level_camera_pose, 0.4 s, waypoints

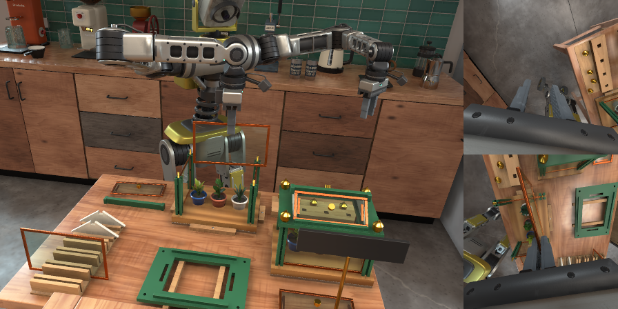R 18 415 958, 1 100 0, -4 0 -100, 4. L 487 455 1234, 0 100 0, -72 0 -70, 36. Base. Camera 735, 2 46 89, 100 -5 0
R504604490501600500496500400004 L622614559500600500428500430036 B500500500

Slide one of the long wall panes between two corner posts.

R504604490500600500496500400000 B503500446
